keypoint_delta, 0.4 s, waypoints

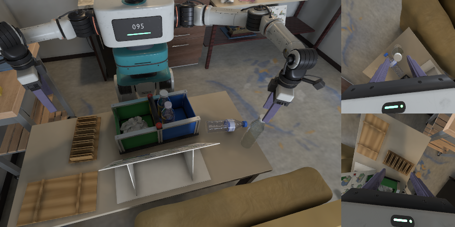R -454 534 482, 0 100 0, -48 0 88, 90. L 396 598 477, 0 100 0, -34 0 -94, 63. Base. Camera 1616, 1 79 62, 100 -1 0

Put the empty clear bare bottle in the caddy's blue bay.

R500500500 L499535501514501533489501466 B500500500
